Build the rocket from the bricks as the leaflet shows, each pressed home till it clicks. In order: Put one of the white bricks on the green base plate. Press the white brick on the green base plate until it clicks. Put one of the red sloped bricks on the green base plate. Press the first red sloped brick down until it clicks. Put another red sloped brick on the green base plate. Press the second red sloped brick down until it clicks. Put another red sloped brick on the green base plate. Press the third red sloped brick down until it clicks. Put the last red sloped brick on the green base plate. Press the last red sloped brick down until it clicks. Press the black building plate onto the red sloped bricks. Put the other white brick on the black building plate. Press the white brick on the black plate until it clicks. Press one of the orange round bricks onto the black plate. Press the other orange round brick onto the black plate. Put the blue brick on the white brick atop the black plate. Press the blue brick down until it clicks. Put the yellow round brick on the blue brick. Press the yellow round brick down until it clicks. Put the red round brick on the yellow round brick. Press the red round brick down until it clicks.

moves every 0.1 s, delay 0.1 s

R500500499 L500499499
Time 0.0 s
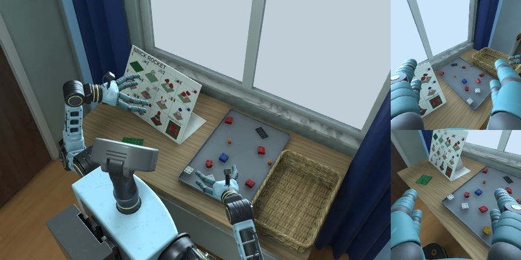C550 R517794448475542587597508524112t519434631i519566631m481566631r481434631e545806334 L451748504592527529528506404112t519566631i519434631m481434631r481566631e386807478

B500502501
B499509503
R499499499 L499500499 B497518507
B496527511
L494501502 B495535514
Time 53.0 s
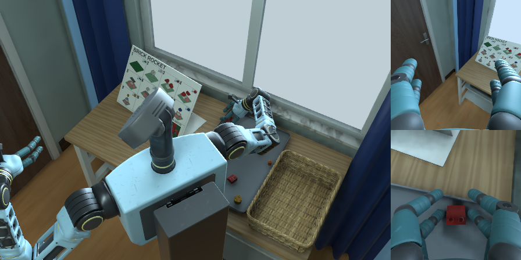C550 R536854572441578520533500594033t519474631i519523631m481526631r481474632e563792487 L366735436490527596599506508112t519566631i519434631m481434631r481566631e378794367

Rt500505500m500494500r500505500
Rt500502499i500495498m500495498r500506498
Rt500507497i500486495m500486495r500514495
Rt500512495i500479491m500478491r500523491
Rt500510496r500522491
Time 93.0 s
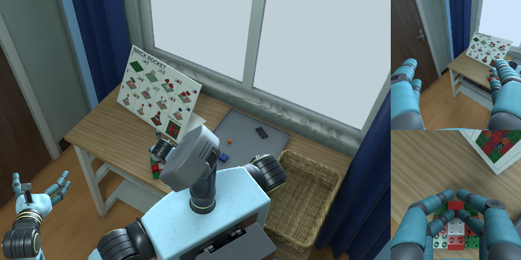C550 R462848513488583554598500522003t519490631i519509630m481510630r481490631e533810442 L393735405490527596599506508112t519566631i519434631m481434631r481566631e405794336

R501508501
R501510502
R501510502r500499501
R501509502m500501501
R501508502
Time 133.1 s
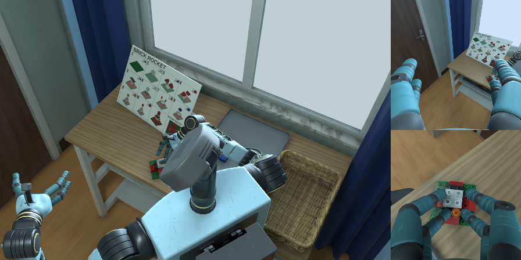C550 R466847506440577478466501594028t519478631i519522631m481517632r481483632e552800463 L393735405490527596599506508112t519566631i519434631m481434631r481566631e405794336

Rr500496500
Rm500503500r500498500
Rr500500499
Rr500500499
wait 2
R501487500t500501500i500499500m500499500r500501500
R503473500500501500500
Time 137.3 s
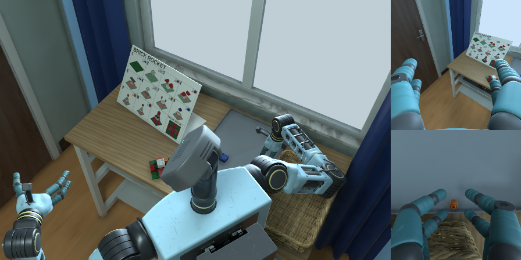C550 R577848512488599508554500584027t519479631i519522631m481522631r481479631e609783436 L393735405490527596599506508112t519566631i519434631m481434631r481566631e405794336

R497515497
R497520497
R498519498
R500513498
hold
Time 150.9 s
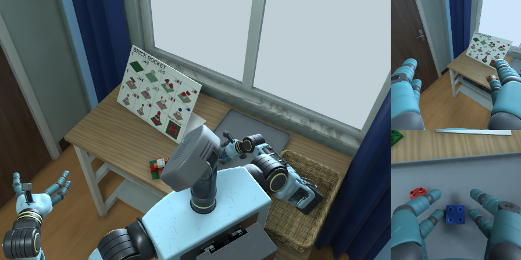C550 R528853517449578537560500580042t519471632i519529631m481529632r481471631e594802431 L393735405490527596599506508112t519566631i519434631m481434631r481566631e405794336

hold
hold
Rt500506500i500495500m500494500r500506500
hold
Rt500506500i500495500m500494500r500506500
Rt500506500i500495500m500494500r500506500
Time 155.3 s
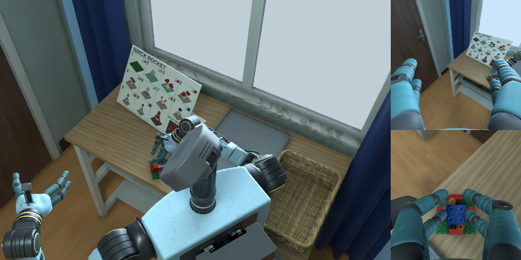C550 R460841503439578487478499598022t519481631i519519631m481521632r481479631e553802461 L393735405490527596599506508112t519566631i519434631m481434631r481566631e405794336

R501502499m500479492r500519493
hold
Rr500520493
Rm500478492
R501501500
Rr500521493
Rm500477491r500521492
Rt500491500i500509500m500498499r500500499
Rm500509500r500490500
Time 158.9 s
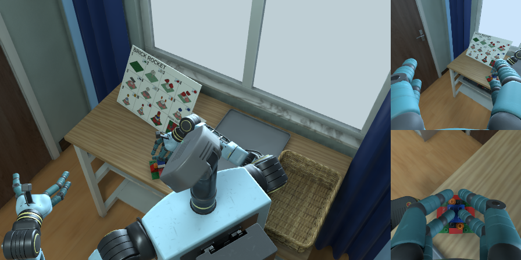C550 R460839503438578487478499598006t519489631i519511631m481511631r481490630e553802462 L393735405490527596599506508112t519566631i519434631m481434631r481566631e405794336

R501509499
R501504500499500500500r500496503
R501500500
R501499500
R500499499
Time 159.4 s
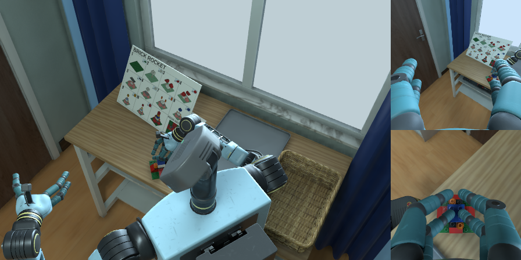C550 R460839503438578486478500598006t519489631i519511631m481511631r481490631e553802462 L393735405490527596599506508112t519566631i519434631m481434631r481566631e405794336

Rr500496502
Rr500496502
Rr500497501
R502498499t500494500i500506500m500506500r500492500
R504488498t500483500i500518500m500518500r500478499
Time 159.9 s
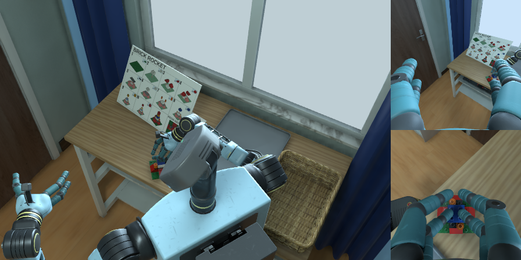C550 R460838503438578486478500598006t519489631i519511631m481511631r481487633e553802462 L393735405490527596599506508112t519566631i519434631m481434631r481566631e405794336

R510478495t500483500r500477498
R526478487501500499500r500488499
R544487477501500497500r500498499
R557497470500500496500
R562502467500500496500r500503500
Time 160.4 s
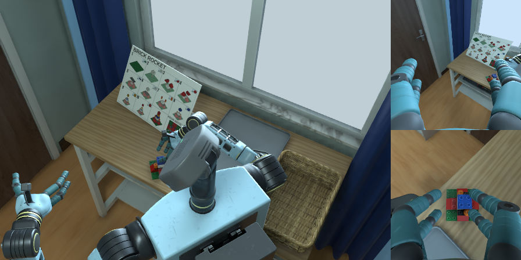C550 R470832498440579488479499598041t519471631i519528631m481528631r481469631e561802460 L393735405491527596599506508112t519566631i519434631m481434631r481566631e405794336

R563505467500500496500
R562507467500500496500r500501500
R562509467500500496500
R562510468499500496500
R563511469500499495500e553472465
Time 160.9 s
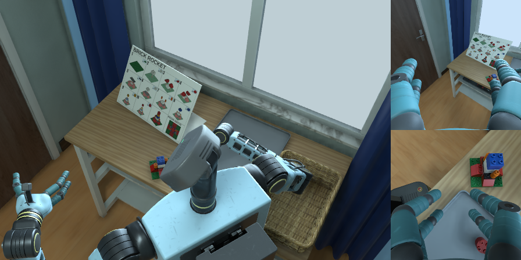C550 R496835485444582489480499598042t519471631i519529631m481529631r481471631e587799449 L393735405491527596599506508112t519566631i519434631m481434631r481566631e405794336

R564512471500499495500e548469461
R564513471500500495500e542469456
R563514471500500495500e534471450
R561514468500500495500
R556514467500500496500
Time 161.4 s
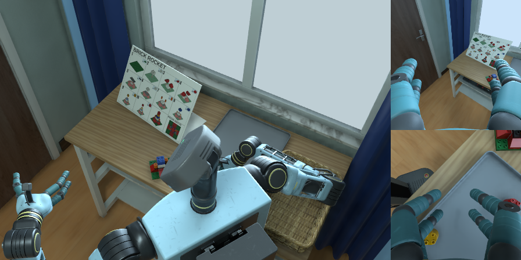C550 R523840472449585490480500598042t519471631i519529631m481529631r481471631e608787430 L393735405490527596599506508112t519566631i519434631m481434631r481566631e405794336

R544516470500500496500e508487447
R531516477e498498457
R517513486e495504473
hold
hold
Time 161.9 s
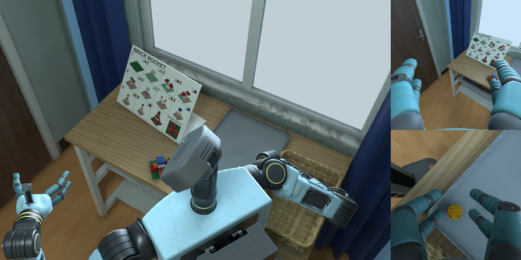C550 R539846462452587490480500598042t519471631i519529631m481529631r481471631e611782409 L393735405490527596599506508112t519566631i519434631m481434631r481566631e405794336

hold
hold
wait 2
R500500500
R499501500
hold
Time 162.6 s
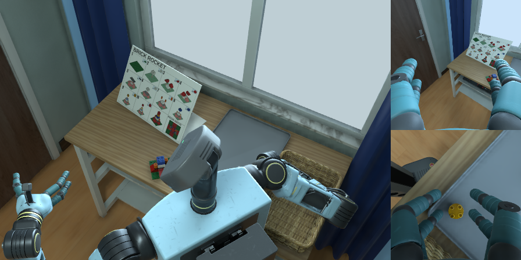C550 R539846462452587490480500598042t519471631i519529631m481529631r481471631e611782408 L393735405490527596599506508112t519566631i519434631m481434631r481566631e405794336

hold
hold
R501508500
R501516501
R501521501
R500519501
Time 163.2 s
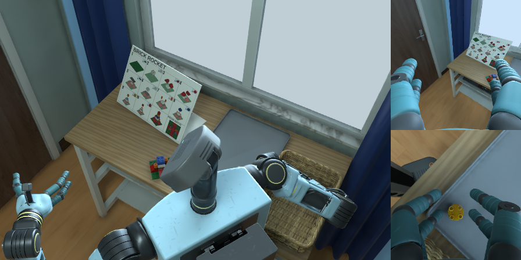C550 R539849462452587490480500598042t519471631i519529631m481529631r481471631e611783409 L393735405490527596599506508112t519566631i519434631m481434631r481566631e405794336

R500513500
hold
hold
hold
Rt500506500i500494500m500495500r500506500
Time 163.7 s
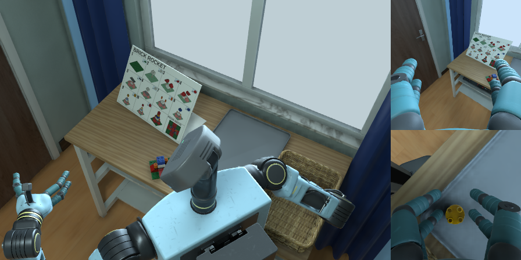C550 R539854462452587490480500598042t519471631i519529631m481529631r481471631e610785410 L393735405490527596599506508112t519566631i519434631m481434631r481566631e405794336

Rt500510500
Rt500505500m500494500
Rt500505500i500494500m500494500r500506500
Rm500494500r500505500
Rt500505499i500492498m500492498r500508498
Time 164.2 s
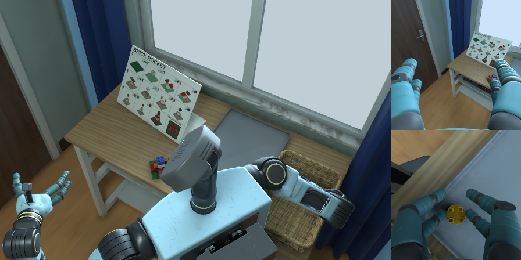C550 R539854462452587490480500598027t519479631i519522631m481523631r481477632e610785410 L393735405490527596599506508112t519566631i519434631m481434631r481566631e405794336

Rt500510496i500484494m500483494r500517494
Rt500513495i500481492m500478491r500522491
Rt500498501i500504501m500497499r500503499
Rt500493503i500510504m500497500r500503500
Rr500504500
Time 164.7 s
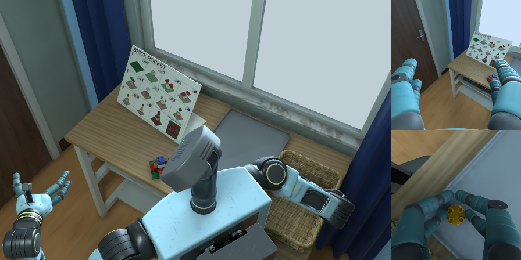C550 R539854462452587490480500598006t519487629i519510628m481522631r481478631e610785410 L393735405490527596599506508112t519566631i519434631m481434631r481566631e405794336

Rm500495499
Rm500494499r500506499
Rr500507499
R501498501m500493499
R501489504r500508498
R498479508m500492498
R487471516m500491498r500509497
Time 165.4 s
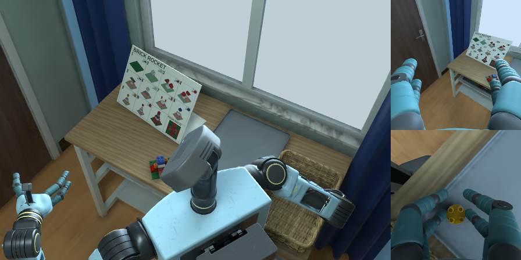C550 R539853463452587490480500598021t519481631i519518631m481522632r481478632e610784410 L393735405490527596599506508112t519566631i519434631m481434631r481566631e405794336

R473469523
R459473526500501500500m500490497r500509497
R449479526r500510497
R444484525m500489496
R442486524501501500500m500489496
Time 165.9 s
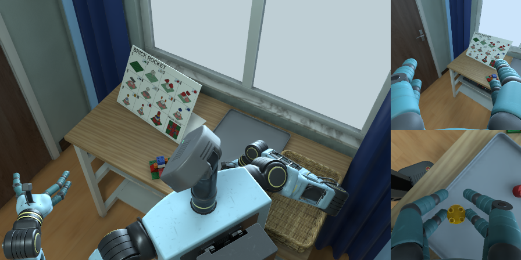C550 R526842471453587490481501598021t519481631i519518631m481522632r481479632e608788424 L393735405490527596599506508112t519566631i519434631m481434631r481566631e405794336

R442487523m500488496r500511497
R442487524501502501500
R442488525m500487496r500512496
R442490526
R442491526500501501500m500486496r500513496
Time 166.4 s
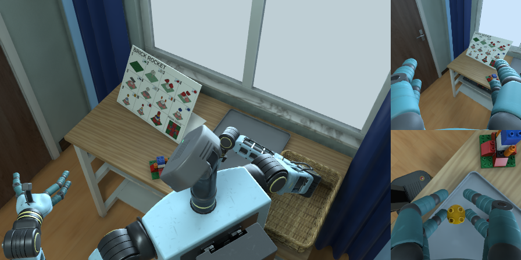C550 R502836482453588491483500598021t519481631i519518631m481522632r481479632e591798446 L393735405490527596599506508112t519566631i519434631m481434631r481566631e405794336

R442492527
R443493527
R443494528501501501500m500485495r500514495
R444495527
R447496526501502501500m500484495
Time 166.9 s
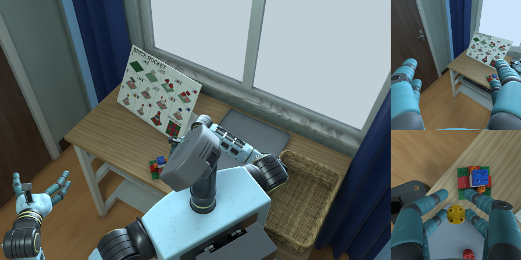C550 R477833494453588491483501599021t519481631i519518631m481521632r481479632e566802459 L393735405490527596599506509112t519566631i519434631m481434631r481566631e405794336

R457501520r500515495
R470505514m500483494
R484506507
Rm500482494r500516494
hold
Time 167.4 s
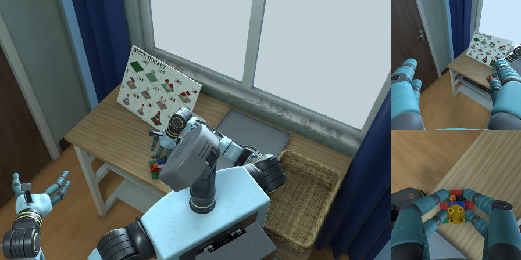C550 R460834503453588492485501599021t519481631i519519631m481521631r481479631e548799465 L393735405490527596599506508112t519566631i519434631m481434631r481566631e405794336

Rr500517494
Rm500481494
hold
R501503499500501500500m500480493r500518494
R501505499500502500500
R501506499
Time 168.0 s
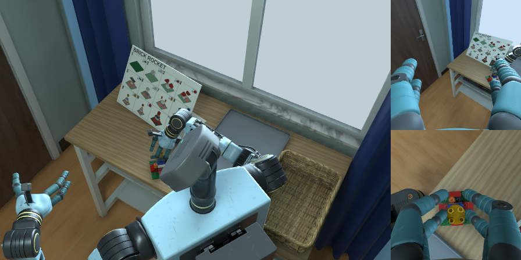C550 R459835503452587493485500599021t519481631i519519631m481521632r481479631e548799464 L393735405490527596599506508112t519566631i519434631m481434631r481566631e405794336

R501505499r500519493
R501505499m500479492
R501505500r500520493
Rm500478492
hold
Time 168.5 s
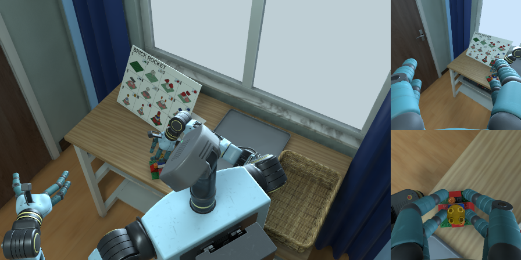C550 R459837503452588494487500599021t519481631i519519631m481521632r481479631e548800464 L393735405490527596599506508112t519566631i519434631m481434631r481566631e405794336

Rr500521492
Rm500478491
Rm500477491r500522492
Rt500490500i500509500m500498499r500501499
Rm500510500r500490500
Ri500509500m500509500
Rm500509500r500490500
Ri500502500r500496500
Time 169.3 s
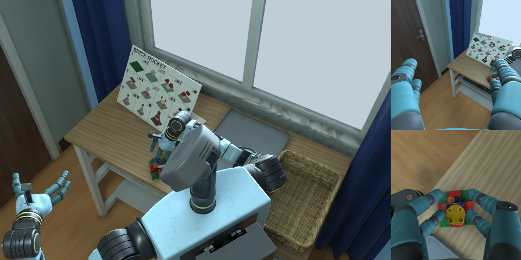C550 R459838503452588494487500599038t519472631i519526631m481526631r481473631e548800464 L393735405490527596599506508112t519566631i519434631m481434631r481566631e405794336

Rm500501500r500501500
Rm500499500
Rm500498500
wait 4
R502499499
hold
R502499499
hold
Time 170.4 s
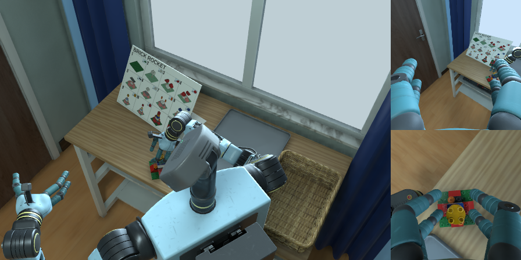C550 R459838503452588494487500599041t519471631i519528631m481529631r481471631e548800463 L393735405490527596599506508112t519566631i519434631m481434631r481566631e405794336

hold
R501488499t500512500i500488500m500487500r500513500
R501479499500499500500
R501480499500498500500t500512500i500487500m500487500r500513500
R501489499500496500500t500502500i500496499m500495499r500505499
R501498500500496500500t500510497i500484494m500484494r500516494
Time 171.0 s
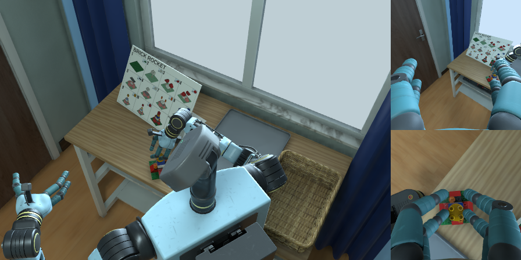C550 R459833503452588493486500599019t519483631i519518631m481518632r481482632e548799465 L393735405490527596599506508112t519566631i519434631m481434631r481566631e405794336

R501501500500496500500t500505500i500495500m500495500r500505500
R501502499500496500500
R501501499500496501500t500503499i500496499m500495499r500505499
R501501499t500513494i500481490m500480490r500520490
R501501499500498500500t500500501i500501501m500502501r500499501
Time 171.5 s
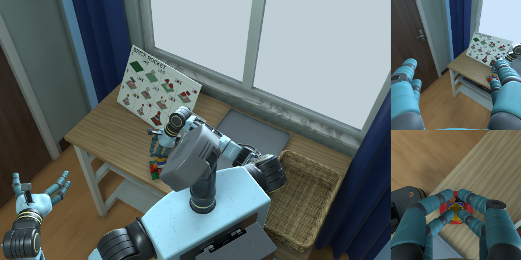C550 R459833503453588490480500598004t519489630i519510630m481509631r481490631e547798465 L393735405490527596599506508112t519566631i519434631m481434631r481566631e405794336

Rm500505502r500495502
R501501500t500496502i500506503
R501502500
R501505500
R502507499
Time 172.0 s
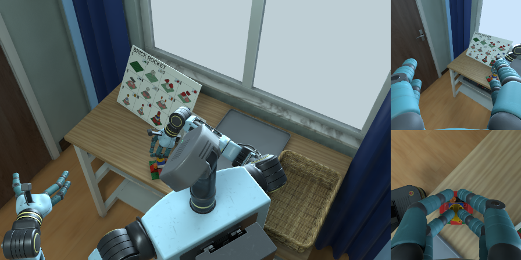C550 R459833503453588489478500598005t519489631i519510631m481510631r481490631e547798465 L393735405490527596599506508112t519566631i519434631m481434631r481566631e405794336

R501508499
R501509499
R501510500
hold
R501508500
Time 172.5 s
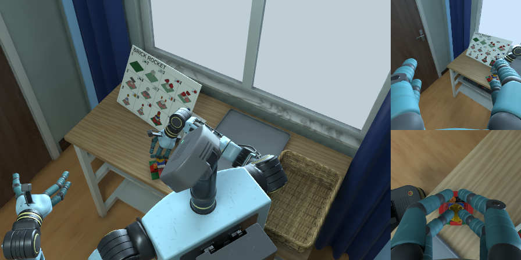C550 R459834503453588490478499598006t519489631i519511631m481511631r481489631e547798465 L393735405490527596599506508112t519566631i519434631m481434631r481566631e405794336

R501503500
R501499500m500500501
R501498499r500500501
R501498499
R501498499
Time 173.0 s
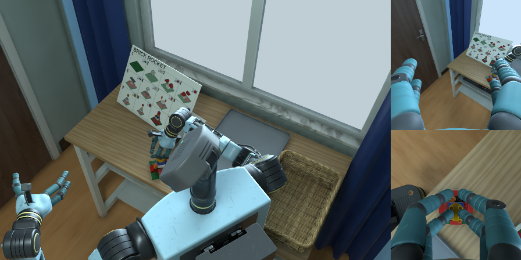C550 R459834503453588489478500598006t519489631i519511631m481511631r481488631e547798465 L393735405490527596599506508112t519566631i519434631m481434631r481566631e405794336

hold
hold
R504488500500501501500t500494500i500506500m500505500r500494500
R509479501500503501500t500482500i500518500m500517500r500482500
R525480502500510503500
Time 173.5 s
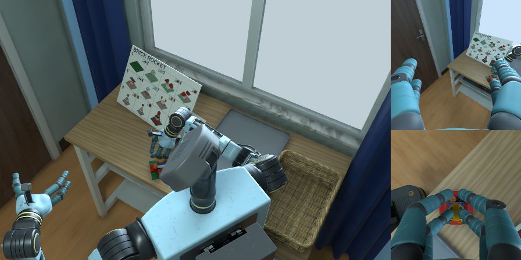C550 R459833503453588490479500598008t519488631i519512631m481512632r481488632e547798465 L393735405490527596599506508112t519566631i519434631m481434631r481566631e405794336

R541489503499516504500i500513500m500513499
R553500504499520505500
R557507505499522505500
R558513505500523505500
R558516505500523505500
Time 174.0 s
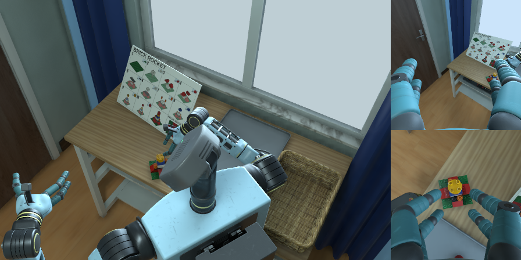C550 R475829504447585500501500600041t519471631i519528631m481529631r481471632e564802460 L393735405490527596599506508112t519566631i519434631m481434631r481566631e405794336

R557519505501523505500
R557522505501522505500
R557524504502522504500
R554526504502521504500
R544525503502517503500
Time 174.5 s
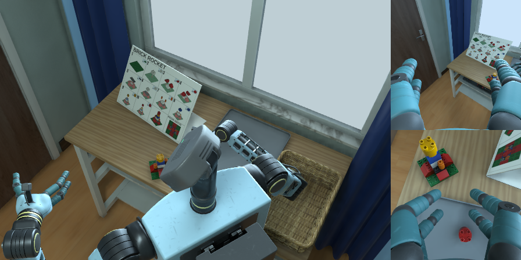C550 R499837507443580520534501594042t519471631i519529631m481529631r481471632e585803443 L393735405490527596599506508112t519566631i519434631m481434631r481566631e405794336

R531523502501512502500
R517516501501507501500
R507508500
hold
hold
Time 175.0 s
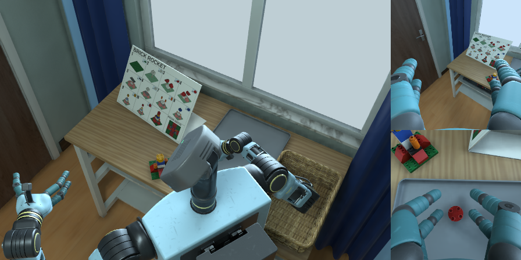C550 R512845509445578531550500587042t519471631i519529631m481529631r481471632e591803432 L393735405490527596599506508112t519566631i519434631m481434631r481566631e405794336

hold
hold
hold
R500500500
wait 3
R500508499
R500516499
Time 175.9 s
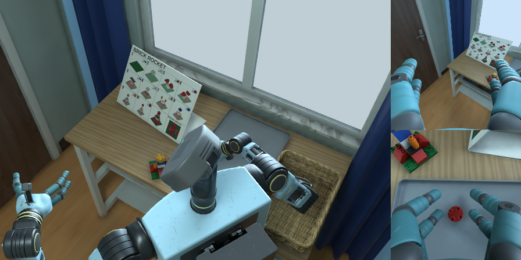C550 R512846509445578531550500587042t519471631i519529631m481529631r481471632e591803432 L393735405490527596599506508112t519566631i519434631m481434631r481566631e405794336

R500522498500500499500
R501520499
R501513499
hold
hold
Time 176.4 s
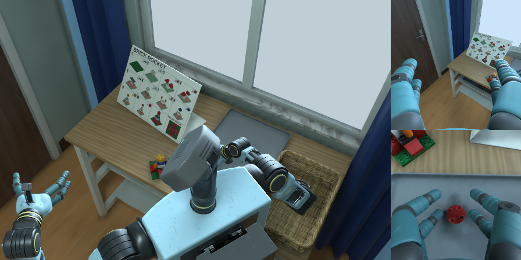C550 R512853509446578531550500587042t519471631i519529631m481529631r481471632e589805432 L393735405490527596599506508112t519566631i519434631m481434631r481566631e405794336

hold
Rt500506500i500495500m500494500r500506500
Rt500510500m500490500
Rt500505500i500494500m500495500r500506500
Rt500505500i500494500m500495500r500506500
Ri500495500m500497500r500505500
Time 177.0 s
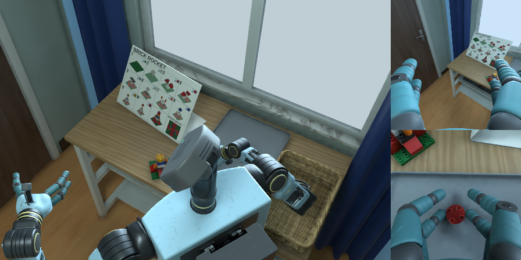C550 R512853509446578531550500587030t519478631i519524631m481522631r481476632e589805432 L393735405490527596599506508112t519566631i519434631m481434631r481566631e405794336

Rt500505499i500493498m500492498r500509498
Rt500510496i500485494m500483494r500518493
Rt500513495i500481492m500478492r500522491
Rt500508497i500488495m500481493r500518493
Rt500493503i500509504m500497500r500502500
